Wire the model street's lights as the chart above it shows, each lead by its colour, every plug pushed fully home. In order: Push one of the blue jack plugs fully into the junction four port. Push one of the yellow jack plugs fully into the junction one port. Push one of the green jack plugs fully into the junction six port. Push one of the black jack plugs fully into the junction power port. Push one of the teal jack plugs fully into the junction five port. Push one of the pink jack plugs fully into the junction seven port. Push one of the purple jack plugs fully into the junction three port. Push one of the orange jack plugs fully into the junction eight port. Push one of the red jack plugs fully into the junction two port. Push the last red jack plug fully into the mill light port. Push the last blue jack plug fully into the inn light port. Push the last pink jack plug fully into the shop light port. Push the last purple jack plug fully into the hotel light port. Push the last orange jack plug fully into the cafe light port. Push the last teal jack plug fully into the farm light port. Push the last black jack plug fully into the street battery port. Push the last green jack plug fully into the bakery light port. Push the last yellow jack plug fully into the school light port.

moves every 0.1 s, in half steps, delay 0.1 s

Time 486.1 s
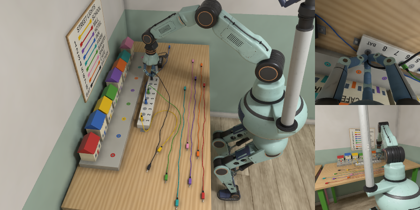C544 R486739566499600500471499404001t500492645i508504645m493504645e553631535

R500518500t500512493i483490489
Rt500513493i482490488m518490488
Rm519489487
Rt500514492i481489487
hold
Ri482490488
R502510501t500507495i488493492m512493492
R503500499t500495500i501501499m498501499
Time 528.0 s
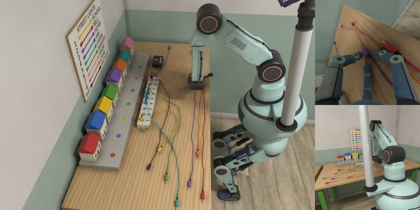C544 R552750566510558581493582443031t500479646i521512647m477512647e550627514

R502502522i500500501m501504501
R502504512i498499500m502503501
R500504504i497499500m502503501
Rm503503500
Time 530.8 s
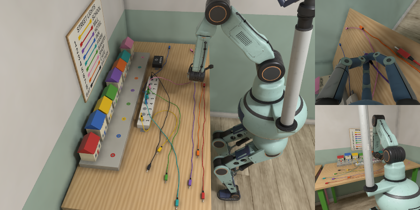C544 R551739568510559580493581442002t500496643i510503646m488503646e559617515

R452472428474510511500
R442470414463512515500i482492489m519493489
R438470410457514519500t500508495
R437472411453516520500
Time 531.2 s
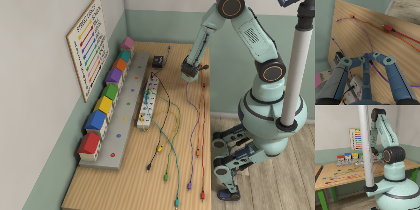C544 R540733551509575565480565427002t500496644i510503646m488503646e569608510

R442474416453516520500t500507496i483493490m518494490
R444474421453514520500
R446474422453514520500
R445476423453516520500
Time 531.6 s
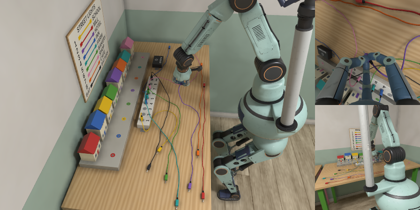C544 R527728531503594535463533413002t500496643i510503646m488503646e578601508

R446478426453516520500
R445476428453514520500
R446478432456514519500
R436480439456514519500
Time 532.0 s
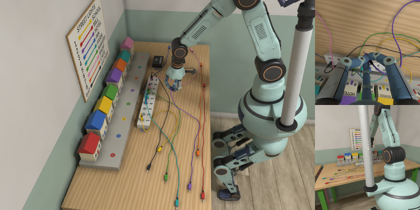C544 R515723514491600503451498413002t500496643i510503646m488503646e582599509

R425484450456514519500
R410488472456514519500
R399498493458514517500
R402522507463514517500
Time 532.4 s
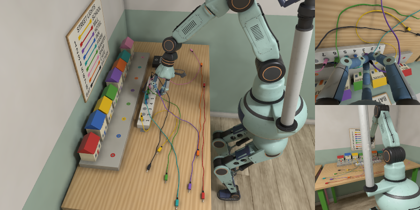C544 R497719504477593473444465425002t500496643i510503646m488503646e577602511

R416546515468512515500
R450556512478506511500
R481554505
R493538501
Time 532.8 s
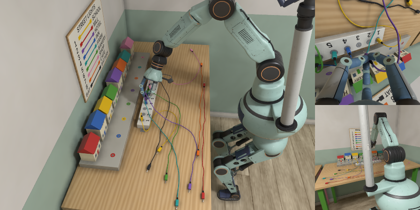C544 R481728505467584458444447437002t500496643i510503646m488503646e563613517

R490524498m517494490
R490512498
R496506500
hold
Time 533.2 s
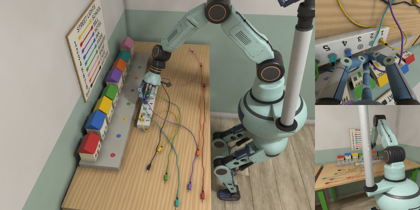C544 R480733505467584458444446437002t500496643i510503646m488503646e559617518

R500502500
hold
hold
R504508500499502502500
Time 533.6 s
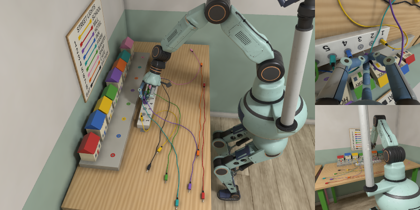C544 R479733505466584458444446437002t500496643i510503646m488503646e559618518

R508516501
R508518501499502502500
R504518502
R498514499
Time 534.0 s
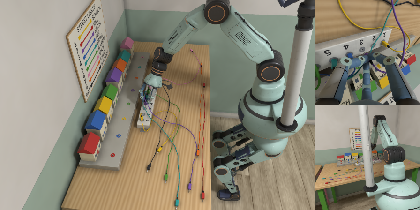C544 R481736505465583458444445438002t500496643i510503646m488503646e559618519

R494510498
R496506498
R496506498
R498506499
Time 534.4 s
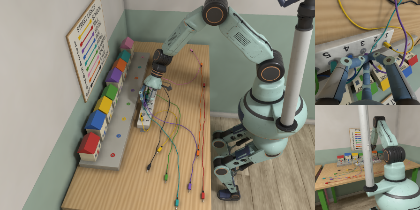C544 R480738505465583458444445438002t500496643i510503646m488503646e557620519

R498506499
R500508500
R502510501
R502510501
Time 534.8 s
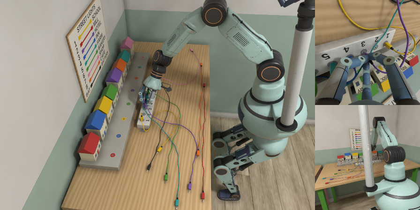C544 R480740505465583458444445438002t500496643i510503646m488503646e556621519

R500512500
R500510500
R500508500i482492489m518493490
hold
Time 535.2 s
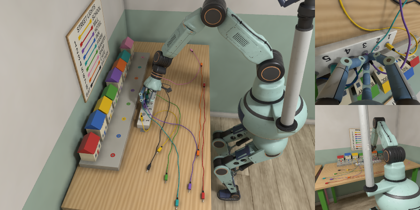C544 R480741505464583458444445438002t500496643i510503646m488503646e556621519

hold
R499502497504500495500
R499500497511500489500t500501499i488496493m513496494
R498498495520500482500t500492502i498502498m503502498
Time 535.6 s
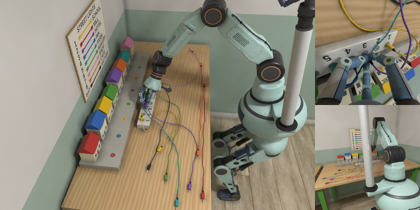C544 R480741505467585459442447437002t500496643i510503646m488503646e556621519

R497498492530500475500t500486503i505506500m497506500
R495498491536500469500t500486503i506507501m496507501
R492496493537500468500i506506501m496506501
R490496492536502471500t500497501i503502501m497504501
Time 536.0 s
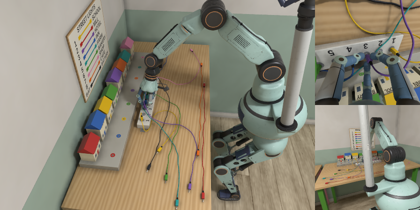C544 R480741504485597480435475428019t500482646i515509646m484508646e555622513

R489498491531502476500i501500500
R492498494521500485500m500499500
R495500496510500491500m501499500
hold
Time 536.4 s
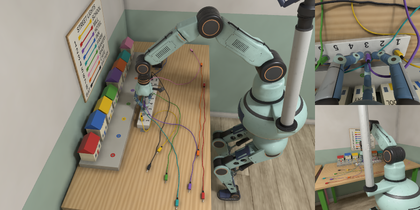C544 R478740503499600499433499426023t500481647i517510647m483510647e550627506

hold
hold
R499486502502500501500t500506499i496497500m504498500
R501472503
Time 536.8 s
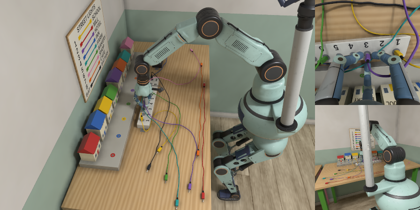C544 R478740503500600500433500426022t500481647i517510647m483510647e549628506

R502478501t500506500i496497500m504497500
Rt500504500i495498500m504497500
Rt500504500i495498500m504497500
Rt500504498i495497497m505497497
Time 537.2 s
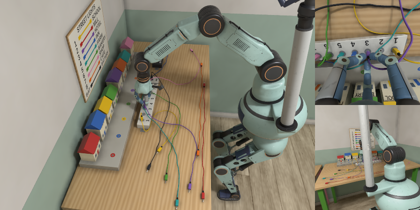C544 R478737504500600500433500426009t500488647i511506647m488506647e551626506

R500502500t500511494i486492491m514492491
R500506500t500503498i495497497m505497497
R500510500t500507497i489494494m511494494
R500514500t500513493i481489488m519490488
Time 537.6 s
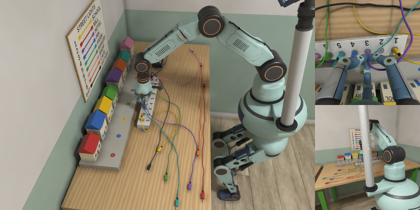C544 R478737504500600500433500426002t500492645i508504645m492504645e551626506

R500516500t500518490i477487483m523487483
R500518500t500517490
R503522499t500515491i479488485m521488485
R503524499500500500500i480489486m520488486
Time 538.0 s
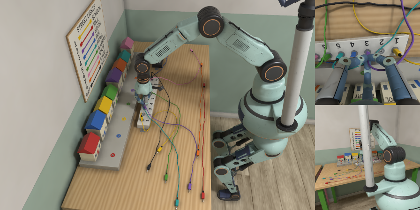C544 R478738503500600500433500426000t500493644i507503645m492505645e550627506

R502518501t500514492m520489487
Rt500513492i481490487m519489487
R501518503
hold
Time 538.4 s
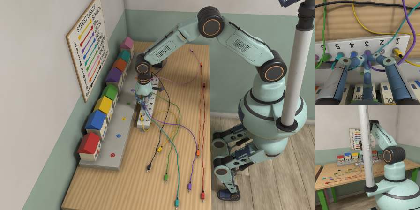C544 R478739504499600500433499426000t500493644i507503645m492505645e550627506

R499518502
hold
R500518500t500514492i480489486m520488486
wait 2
R500508500t500512493i482491488m518490488
R502500501t500502498i493497495m507496495
R502498501t500490502i507505501m494504501
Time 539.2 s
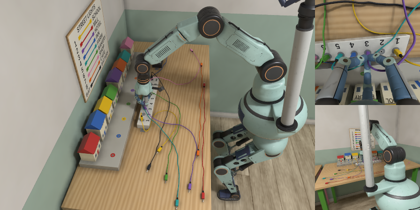C544 R478739504499600500433500426000t500493644i507503645m492504645e550627506

R500496500t500486502i512508502m489507502
Rt500486502i513508502m488507502
R500498500t500493501i508505502m492505502
Ri502502500m497502500
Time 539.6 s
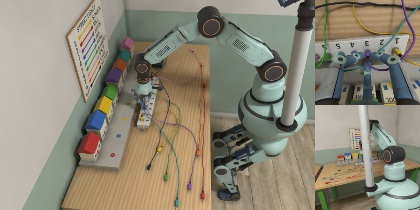C544 R478738504500600500433500426023t500480646i517510646m483510646e550627506

hold
R500496500
R500480500
R504460502m500500501
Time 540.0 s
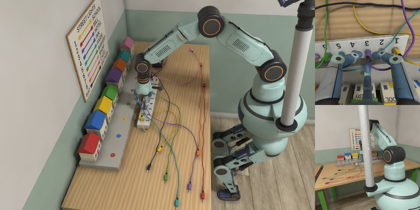C544 R478737504500600500433500426029t500477647i519511646m481512646e550626506

R515438515503498499500
R532426533505496498500
R556444558511492494500
R575468576516490492500
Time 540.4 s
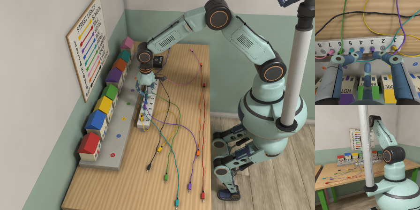C544 R483724509500600503434503425029t500477647i519511646m481512647e557619507

R582490584522488489500
R585502587525486486500
R586506590528484485500
R585506589528482485500
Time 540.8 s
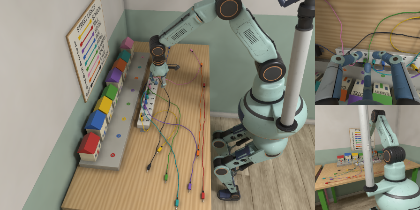C544 R502722528507598519443520420029t500477647i519512646m481512647e567610510

R585506587529482486500
R587506588532482485500
R587506588532482485500
R585508587532482485500
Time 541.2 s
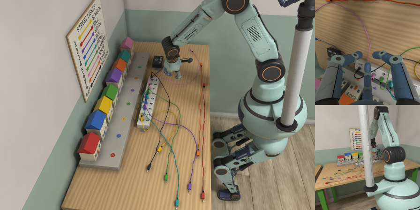C544 R521723548512590541457542420029t500477647i519512646m481512647e573605512

R585508587532482485500
R587508588530484484500
R587508588530484484500
R587508588529484486500
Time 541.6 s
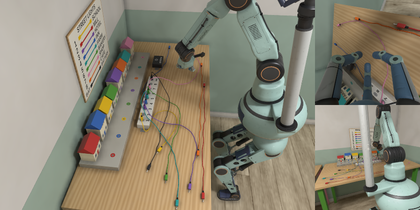C544 R540724568514578561473563427029t500477647i519512646m481512647e577602515

R587510588529484488500
R584518586526484489500
R570538572522488489500
R556558558516490492500
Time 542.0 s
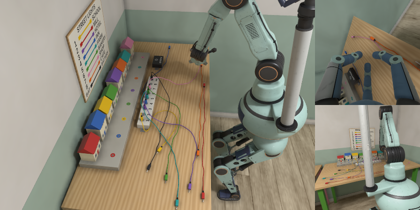C544 R558726587512563576487577438029t500477647i519512646m481512647e577604522

R532562533510494496500
R513556512505496498500
R501538507503498499500
R497522512
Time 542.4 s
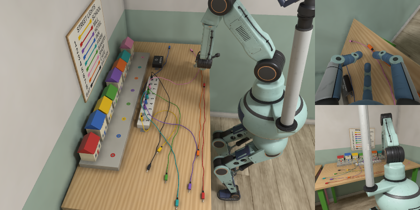C544 R564738593511558581493582443029t500477647i519512646m481512647e566615532

R498512510
R498506506
hold
R500502500
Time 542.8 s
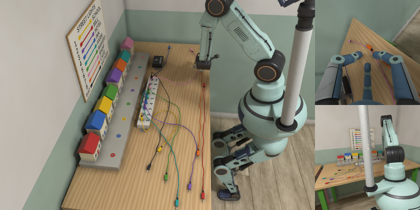C544 R563740595511558581492582443029t500477647i519512646m481512647e564618534

hold
hold
R505526483t500506500i497498501m505497500
R507550468502498501500
